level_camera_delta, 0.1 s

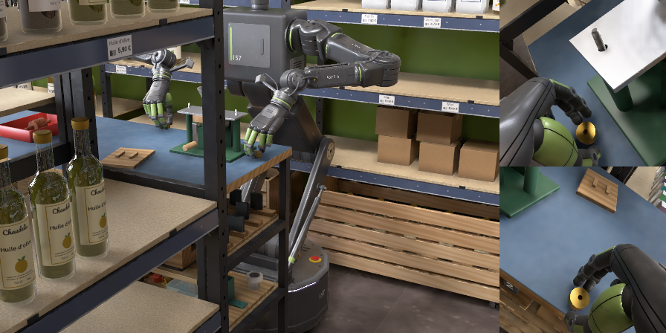R -276 587 2153, 18 98 -7, -36 0 -93, 32, tips 15 22 124, 24 69 126, 6 69 125, -10 40 66, -21 39 60. L 16 585 1849, -15 98 12, 62 0 79, 35, tips 15 -21 124, 24 -72 125, 6 -71 125, -10 -41 66, -21 -40 59. Base. Camera 607, 0 32 95, 100 1 0

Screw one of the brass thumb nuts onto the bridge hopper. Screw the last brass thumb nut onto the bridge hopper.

R500502500500500500492t500504500i500495500m500495500r500500499l500500500 L500501500500500500483t500490500i500508500m500508500l500500500 B500500500
